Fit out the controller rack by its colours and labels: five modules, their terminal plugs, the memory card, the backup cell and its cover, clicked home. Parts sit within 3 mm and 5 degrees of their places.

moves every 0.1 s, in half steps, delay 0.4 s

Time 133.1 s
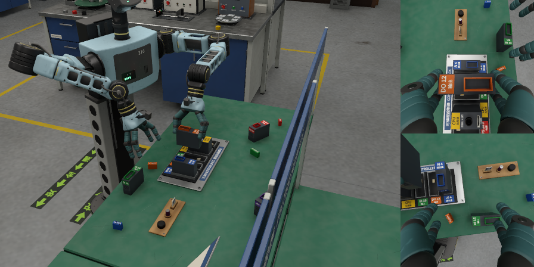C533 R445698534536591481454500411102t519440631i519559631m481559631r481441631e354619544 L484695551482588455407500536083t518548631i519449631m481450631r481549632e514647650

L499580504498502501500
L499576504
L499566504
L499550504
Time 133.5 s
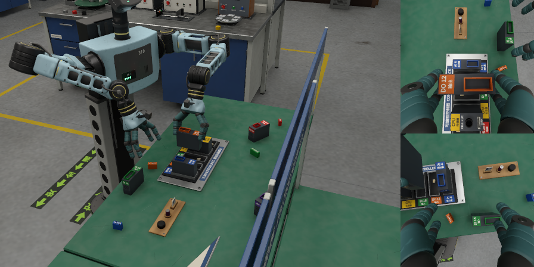C533 R445698534536591481454500411102t519440631i519559631m481559631r481441631e354619544 L484698551482588455407500536083t518548631i519449631m481450631r481549632e514648650

L499536503
L499520503
L499510503
hold
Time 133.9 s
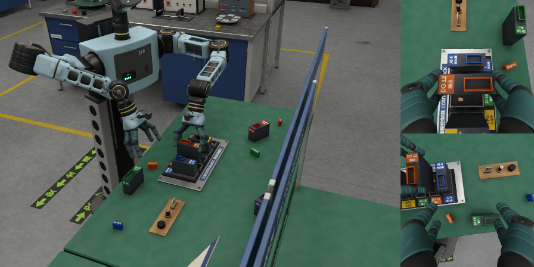C533 R445698534536592481454500411102t519440631i519559631m481559631r481441631e354619544 L484711551482587455407500537083t518548631i519449631m481450631r481549632e515655649

L499500504
hold
hold
hold
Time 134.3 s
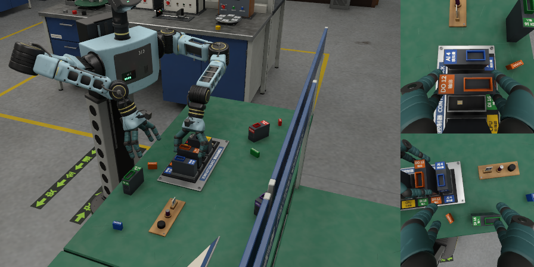C533 R445698534536591481454500411102t519440631i519559631m481559631r481441631e354619544 L484717551482587455407500537083t518548631i519449631m481450631r481549632e514657649

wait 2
L501500504499500498500
L501504504
L501506504
L499506504
L499506503
L499506503
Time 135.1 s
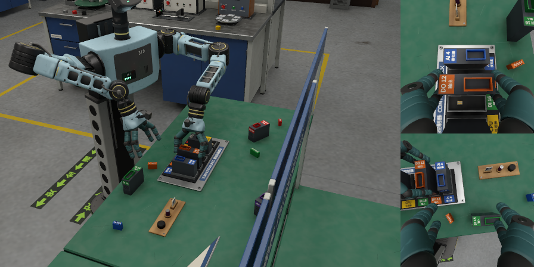C533 R445698534536591481454500411102t519440631i519559631m481559631r481441631e354619544 L484717551482587455407500537083t518548631i519449631m481450631r481549632e514657649

L501506502
L501508502
hold
hold
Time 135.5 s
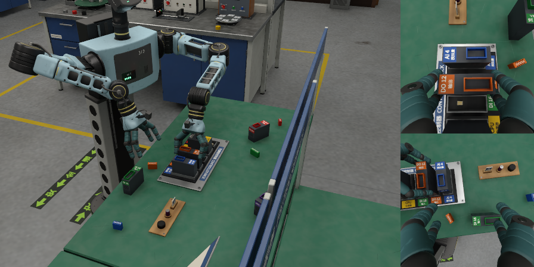C533 R445698534536591481454500411102t519440631i519559631m481559631r481441631e354619544 L484718551482587455407501537083t518548631i519449631m481450631r481549632e514658649

hold
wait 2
L501510502
L501516502
L501522502
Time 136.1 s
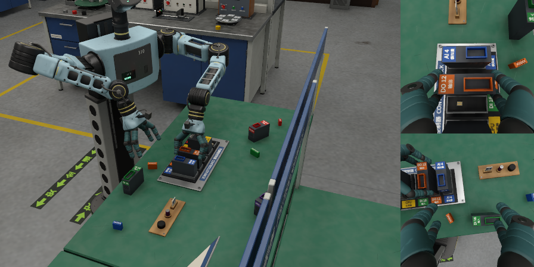C533 R445698534536591481454500411102t519440631i519559631m481559631r481441631e355619544 L484719551482587454407501537083t518548631i519449631m481450631r481549632e514658649

L501524502
L501526502
L501528502
L501528502502500499500
L501518502
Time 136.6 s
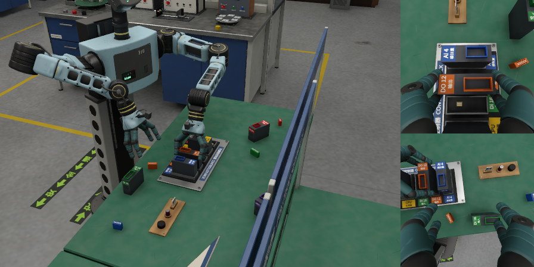C533 R445698534536591481454500411102t519440631i519559631m481559631r481441631e355619544 L484720551482587454407501537083t519548631i519449631m481450631r481549632e514659649

L501512502
L501506502
L501500502
L501498502
L501496502
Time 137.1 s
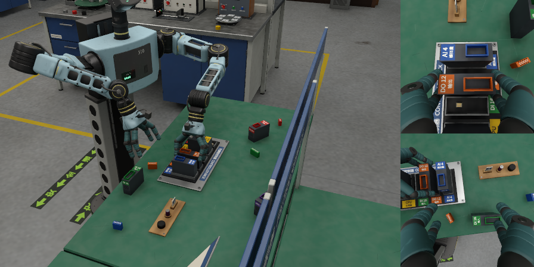C533 R445698534536591481454500411102t519440631i519559631m481559631r481441631e355619544 L484721551483587454407501537083t519548631i519449631m481449631r481549631e514660649

hold
hold
hold
hold
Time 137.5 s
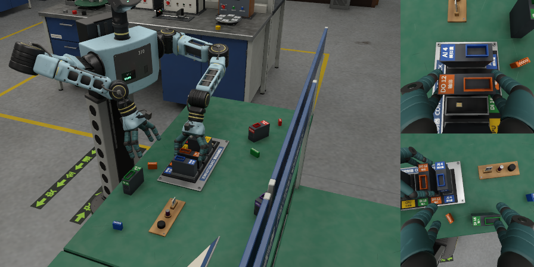C533 R445698534536592481454500411102t519440631i519559631m481559631r481441631e355619544 L484721551483587455407501537083t519548631i519449631m481450631r481549631e514659649

L501498502t500483500i500527500m500527499r500474499
Lt500501500i500501500m500501500r500501500
Lt500502500i500498500m500498500r500502500
Lt500504500i500496500m500496500r500504500
Lt500509500i500492500m500492500r500507500
Lt500509500i500492500m500492500r500508500
Lt500505500i500498500m500497500r500504500
Lt500500501
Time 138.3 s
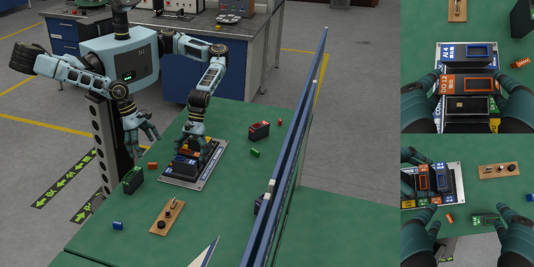C533 R445698534536591481454500411102t519440631i519559631m481559631r481441631e354619544 L484721551483587455407501537088t518551630i519447631m481448631r481552631e514659649

Lr500499500
Lt500499500
hold
hold
hold
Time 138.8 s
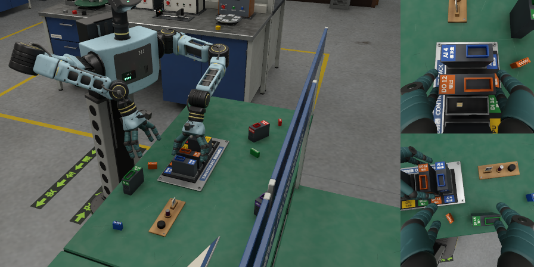C533 R445698534536591481454500411102t519440631i519559631m481559631r481441631e354619544 L484721551483587455407501537100t518558631i519442631m481442631r481558631e514659649

L499476503
L501450504
L507424508500498500500
L520414518500492500500t500502501i500498500m500498500r500502500
L547432540500482500500
L574460562500470500500t500501500e532466569
L594484576500464500500e534480581
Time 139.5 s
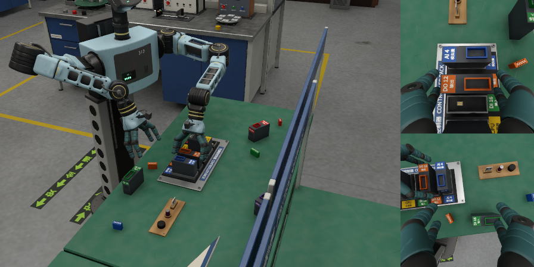C533 R445698534536591481454500411102t519440631i519559631m481559631r481441631e354619544 L484718551483587455407501537099t518558631i519443631m481442631r481558631e514658649

L602494582500460500500e531484591
L603500584500460500500
L603500584502458499500
L603502584503458501500
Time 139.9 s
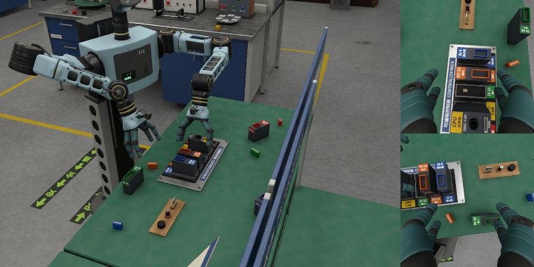C533 R445698534536591481454500411102t519440631i519559631m481559631r481441631e354619544 L491706557487587453404501528103t518560631i519441631m481440631r481560631e518651656

L603500584503458501500
L603500584500460500500
L601500584500460500500
L601500584500458500500
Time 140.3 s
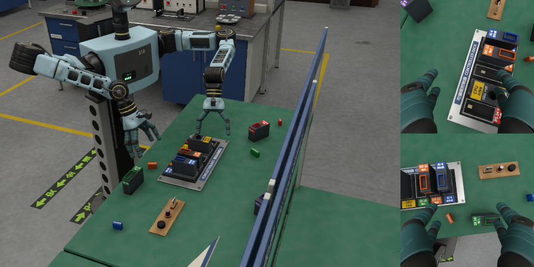C533 R445698534536591481454500411102t519440631i519559631m481559631r481441631e354619544 L509705570499587451400501505103t518559631i519440631m481440631r481560631e523649672

L601500582502458499500
L597500577502460499500e493498551
L591498573502464499500e492496548
L582498566500468500500
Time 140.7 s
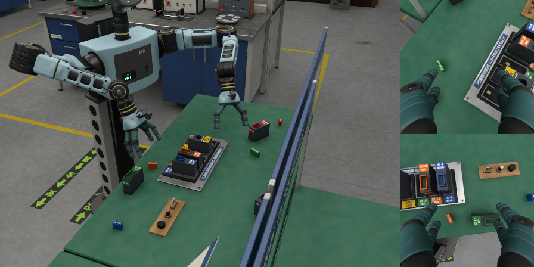C533 R445698534536591481454500411102t519440631i519559631m481559631r481441631e354619544 L528705585510587452402500480103t518559631i519440631m481440631r481560631e525650687

L571502559500472500500
L558506547502476499500
L545514537502480499500
L528520524
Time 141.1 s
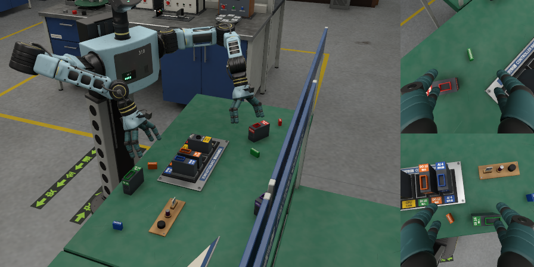C533 R445698534536591481454500411102t519440631i519559631m481559631r481441631e354619544 L545705598521587456410500457103t518559631i519440631m481440631r481560631e524650698

L513522512499494498500
L504516505
L499510503
L498504501
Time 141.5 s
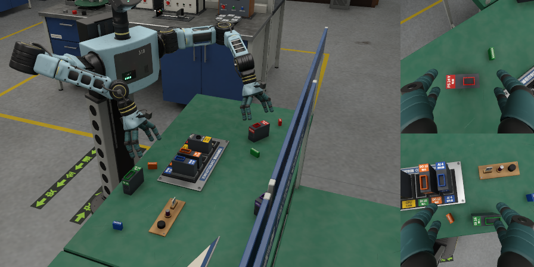C533 R445698534536591481454500411102t519440631i519559631m481559631r481441631e355619544 L557706607527588460417500444103t518559631i519440631m481440631r481560631e523651703

hold
hold
hold
hold
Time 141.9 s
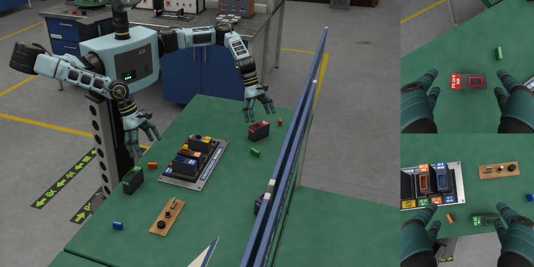C533 R445698534536592481454500411102t519440631i519559631m481559631r481441631e355619544 L559710608528587460419500442103t518559631i519440631m481440631r481560631e522652703

hold
hold
L496498499
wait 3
L498510501
L497524499501498502500
L497538499
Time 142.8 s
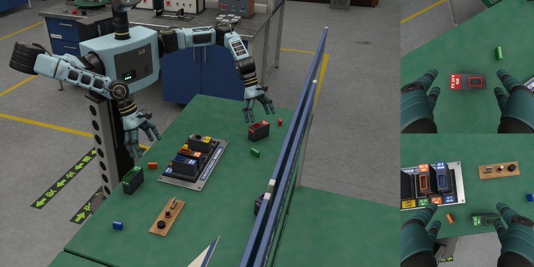C533 R445698534536592481454500411102t519440631i519559631m481559631r481441631e355619544 L558710608529587460419500442103t518559631i519440631m481440631r481560631e522652703

L498542501
L499542503
L499540503
L498534501
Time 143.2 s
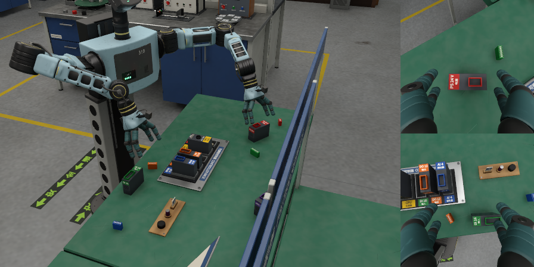C533 R445698534536591481454500411102t519440631i519559631m481559631r481441631e355619544 L558713608528588461419500441103t518559631i519440631m481440631r481560631e523652703

L498530501
L498522501
L498516501
hold
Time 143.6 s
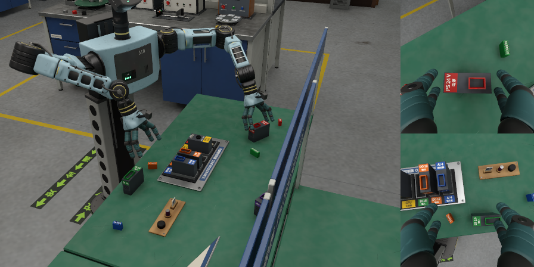C533 R445698534536591481454500411102t519440631i519559631m481559631r481441631e355619544 L558720608528588461419500441103t518559631i519440631m481440631r481560631e523655701

L499504503
hold
Lt500488500i500511500m500512500r500489500
L498498501
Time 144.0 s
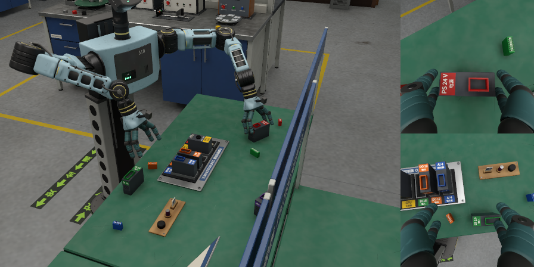C533 R445698534536592481454500411102t519440631i519559631m481559631r481441631e355619544 L558724608528588461419500441103t518559631i519440631m481440631r481560631e523656701

Lt500489500i500511500m500511500r500489500
Lt500499500i500502500m500502500r500498500
Lt500486501i500521501m500521501r500481501
Lt500474499i500540497m500540497r500462497
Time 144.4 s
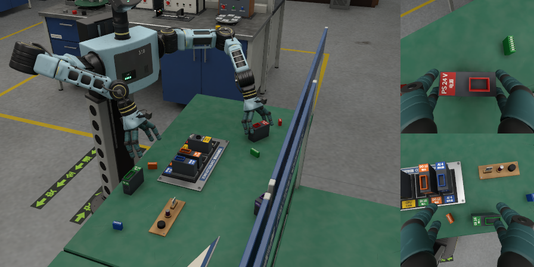C533 R445698534536591481454500411102t519440631i519559631m481559631r481441631e355619544 L558724608528588461419500441093t518554631i519445632m481445631r481555632e523656701

Lt500466497i500550492m500550492r500452492
hold
Lr500453492
hold
L498496501
L498492501
L498488501
L499484503
L499484503
L498486501
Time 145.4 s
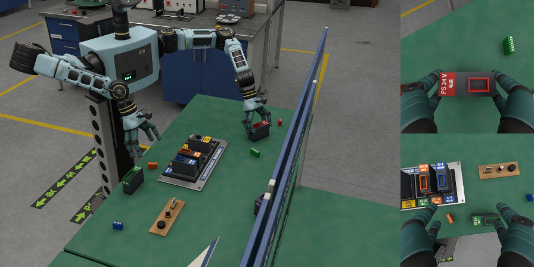C533 R445698534536592481454500411102t519440631i519559631m481559631r481441631e355619544 L558724608528588461419500441083t518549631i519450632m481450632r481549632e523656700

L496490501
hold
hold
L498496501
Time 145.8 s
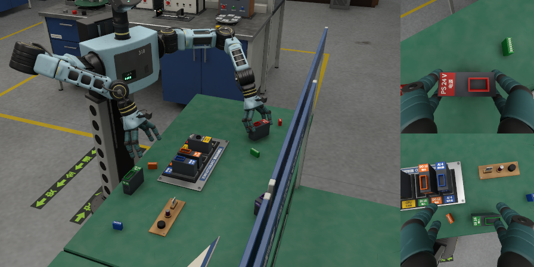C533 R445698534536592481454500411102t519440631i519559631m481559631r481441631e355619544 L558722608528588461419500441083t518549631i519450632m481450632r481549632e523656701

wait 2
L486486497500506500500e502490499
L470474494500514500500
L444470486500526500500
L423476481500538500500
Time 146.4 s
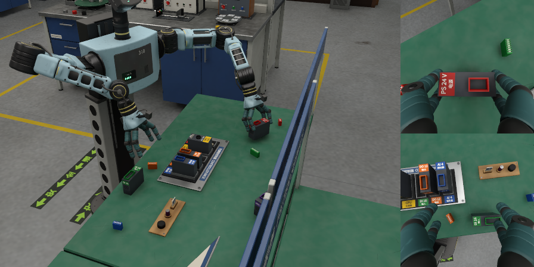C533 R445698534536592481454500411102t519440631i519559631m481559631r481441631e355619544 L558721608528588461419500441083t518549631i519450632m481450632r481549632e523655701

L406480475500546500500
L396482472500552500500
L391484470500554500500
L388484469500554500500
